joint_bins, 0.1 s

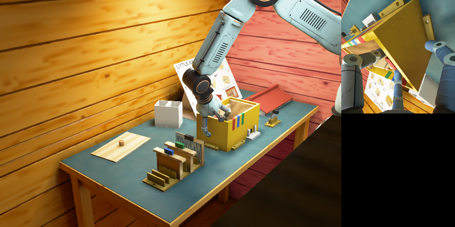R joints -15 45 102 -43 55 33, 454 -15 107, -10 -59 -80, 95 19 -26, 72, tips 0 -34 147, 55 31 147, -30 17 147. Torso joints 314. Base. Camera 98 1192 663, 38 -84 -39, -92 -40 -3

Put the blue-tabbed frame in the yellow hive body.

127 125 129 130 130 126 119 128 129 128 120 123 128 129 128 127 128 128 128 128
